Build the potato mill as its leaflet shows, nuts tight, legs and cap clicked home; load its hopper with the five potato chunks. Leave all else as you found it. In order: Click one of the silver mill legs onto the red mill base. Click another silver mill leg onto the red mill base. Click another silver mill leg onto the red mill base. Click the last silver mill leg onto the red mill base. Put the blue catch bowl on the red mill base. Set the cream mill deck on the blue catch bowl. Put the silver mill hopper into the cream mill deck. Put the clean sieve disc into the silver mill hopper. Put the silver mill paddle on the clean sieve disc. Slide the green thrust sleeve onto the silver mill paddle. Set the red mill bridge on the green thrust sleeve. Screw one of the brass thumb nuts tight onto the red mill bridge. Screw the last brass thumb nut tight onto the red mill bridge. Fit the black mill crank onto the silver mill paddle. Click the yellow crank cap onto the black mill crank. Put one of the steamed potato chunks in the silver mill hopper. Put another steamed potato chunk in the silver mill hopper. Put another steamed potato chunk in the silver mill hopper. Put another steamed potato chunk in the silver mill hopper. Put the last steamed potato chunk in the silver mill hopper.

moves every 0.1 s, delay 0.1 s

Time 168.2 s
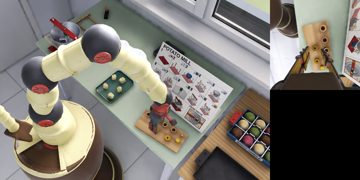C558 R531791382500600500570500571044e477633375

hold
hold
hold
R499509500
R499519500
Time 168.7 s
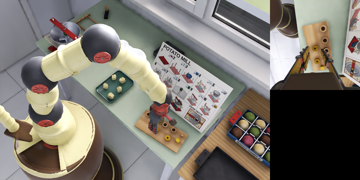C558 R531791383500600500570500571044e478634375

R498526500
R499522500
R498514500
hold
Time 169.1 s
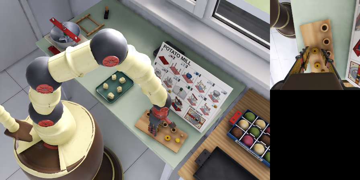C558 R531801383499600500570501571044e484640376

R499498500
R498497500501500499476
hold
hold
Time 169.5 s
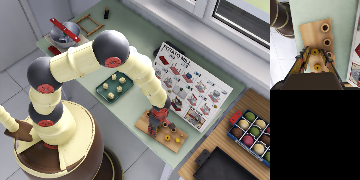C558 R530802383500600500570500571044e483639376

hold
hold
hold
hold
